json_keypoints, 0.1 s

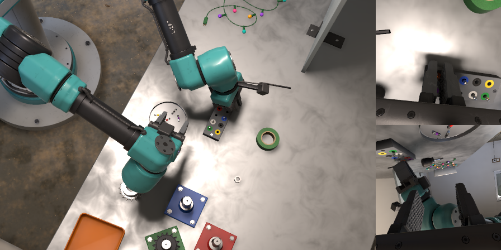R 800 -106 117, -18 85 -49, -98 -20 1, 50. L 881 68 35, 35 7 -94, 20 -98 0, 8. Camera 1059 -487 1371, -17 30 -94, 80 59 4
{"right": {"points": [821.5, -208.6, 176.1, 834.4, -99.4, 116.6, 766.1, -113.2, 117.3]}, "left": {"points": [839.1, 59.5, 147.3, 883.3, 53.9, 35.0, 877.8, 81.4, 35.0]}}

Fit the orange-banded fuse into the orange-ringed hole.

{"right": {"points": [821.6, -208.7, 176.0, 834.4, -99.5, 116.6, 766.0, -113.3, 117.3]}, "left": {"points": [839.1, 59.5, 147.3, 884.5, 48.7, 35.1, 876.9, 86.7, 35.0]}}
